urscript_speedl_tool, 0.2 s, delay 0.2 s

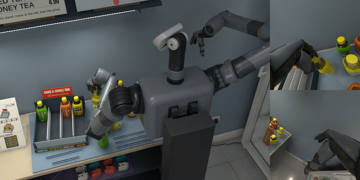R 314 979 1448, 0 100 0, -28 0 96, 96, tips 17 -13 122, 29 106 123, 6 107 125, -18 107 121. L -276 1287 1453, 0 100 0, 69 0 -73, 18, tips 17 -29 123, 25 -64 124, 6 -64 124, -13 -40 60. Camera 1476, -2 66 75, 100 3 0

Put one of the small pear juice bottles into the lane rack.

speedl(in_tool([-0.002, -0.001, 0.000, 0.00, 0.00, 0.00]), a=5) # right
rq_move(0) # right
set_thumb([0.000, 0.000, 0.000]) # right
set_index([0.000, 0.000, 0.000]) # right
set_middle([0.000, 0.000, 0.000]) # right
set_ring([0.000, 0.000, 0.000]) # right
speedl(in_tool([-0.096, -0.062, -0.242, 0.01, -0.02, -0.45]), a=5) # left
rq_move(246) # left
set_thumb([0.000, 0.005, 0.005]) # left
set_index([0.000, 0.000, 0.000]) # left
set_middle([0.000, -0.005, 0.005]) # left
set_ring([0.000, 0.000, 0.000]) # left
